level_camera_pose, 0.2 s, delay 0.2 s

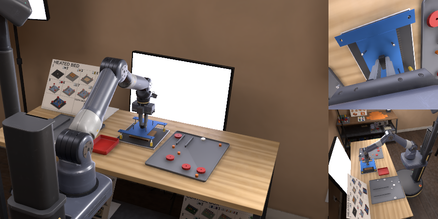R -79 907 1787, 0 100 0, 92 0 -38, 15. Base. Camera 976, 1 42 91, 100 -3 0
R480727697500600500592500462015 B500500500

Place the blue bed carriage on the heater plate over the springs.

R480729697500600500592500462000
